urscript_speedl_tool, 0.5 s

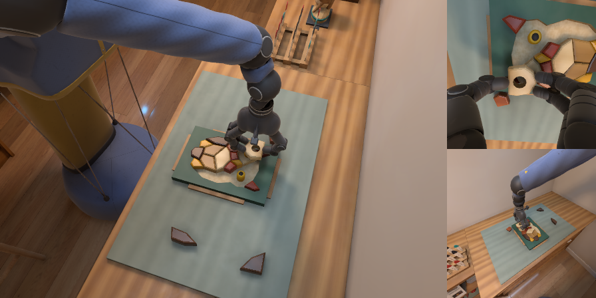R 92 822 554, 0 100 1, -96 0 27, 43, tips 0 -33 159, 15 32 160, -15 32 160. Base. Camera 893, 0 83 56, 100 0 0

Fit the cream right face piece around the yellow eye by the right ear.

speedl(in_tool([0.135, 0.044, 0.003, 0.00, 0.01, -1.23]), a=5)
rq_move(208)
set_thumb([0.000, 0.000, 0.000])
set_index([0.000, 0.000, 0.000])
set_middle([0.000, 0.000, 0.000])
set_base([0.000, 0.000, 0.000])
